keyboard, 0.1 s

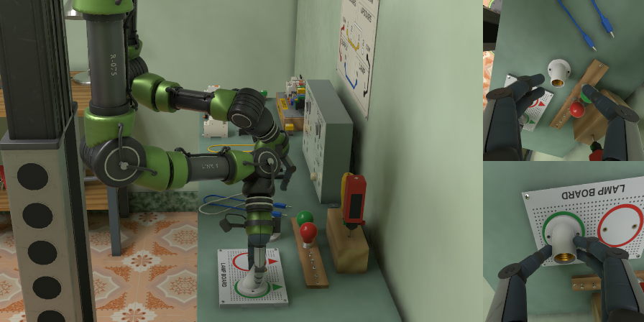R 47 849 1252, 0 100 0, -4 0 100, 29, tips 0 -23 145, 12 22 146, -12 22 146. L 84 775 1513, 0 100 0, 90 0 43, 57, tips 0 38 145, 12 -36 146, -12 -36 146. Base. Camera 906, 1 42 91, 100 -1 0

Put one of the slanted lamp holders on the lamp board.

R> x15
